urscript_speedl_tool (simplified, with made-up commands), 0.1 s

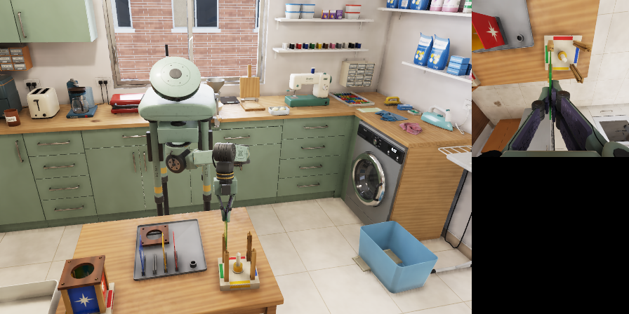R -24 753 1045, 3 97 -24, 99 0 11, 2. Base. Camera 1803, 1 43 90, 100 -2 0

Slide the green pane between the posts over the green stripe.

speedl(in_tool([0.006, 0.000, 0.028, 0.00, 0.00, 0.00]), a=5)
rq_move(254)
set_base([0.000, 0.000, 0.00])
